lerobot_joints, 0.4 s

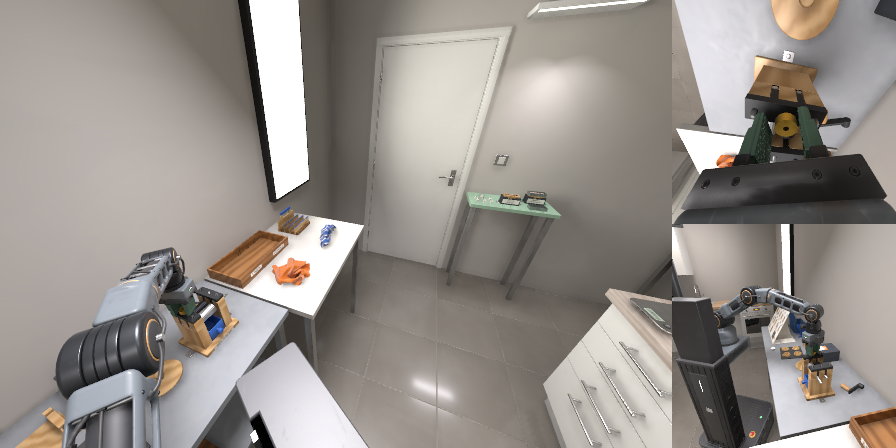R joints 101 54 52 0 73 27, -60 -596 186, 0 0 -100, 78 -63 0, 35. Torso joints 577. Base. Head -130 29. Camera -118 97 772, -56 -67 -49, -77 64 0
{"j1.pos": 101.4, "j2.pos": 54.3, "j3.pos": 52.3, "j4.pos": 0.0, "j5.pos": 73.4, "j6.pos": 27.4, "grip.pos": 37, "t1.pos": 577.3, "forward.pos": 0.0, "left.pos": 0.0, "turn_left.pos": 0.0, "pan.pos": -129.8, "tilt.pos": 29.2}

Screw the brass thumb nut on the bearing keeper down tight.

{"j1.pos": 101.4, "j2.pos": 54.2, "j3.pos": 52.5, "j4.pos": 0.0, "j5.pos": 73.4, "j6.pos": -25.3, "grip.pos": 37, "t1.pos": 577.3, "forward.pos": 0.0, "left.pos": 0.0, "turn_left.pos": 0.0, "pan.pos": -129.8, "tilt.pos": 29.2}
